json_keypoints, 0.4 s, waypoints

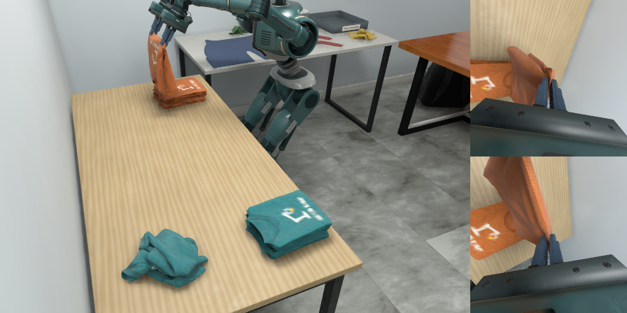R 625 -88 1124, 55 -1 -84, 84 0 55, 6. L 623 69 1123, 54 -1 -84, 84 -1 54, 6. Base. Camera 1021 1586 1619, -35 -74 -57, -90 43 0
{"right": {"points": [559.9, -87.1, 1224.3, 614.3, -88.1, 1116.5, 636.3, -88.1, 1130.9]}, "left": {"points": [558.0, 69.3, 1224.4, 633.6, 68.4, 1130.3, 611.7, 68.7, 1116.3]}, "base": [0.0, 0.0, 0.000]}

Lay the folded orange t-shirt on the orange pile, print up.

{"right": {"points": [560.1, -86.9, 1224.1, 617.1, -88.2, 1118.1, 633.9, -88.1, 1129.0]}, "left": {"points": [558.1, 69.5, 1224.5, 631.5, 68.7, 1129.1, 614.0, 68.9, 1117.8]}, "base": [-9.8, -34.5, 0.004]}
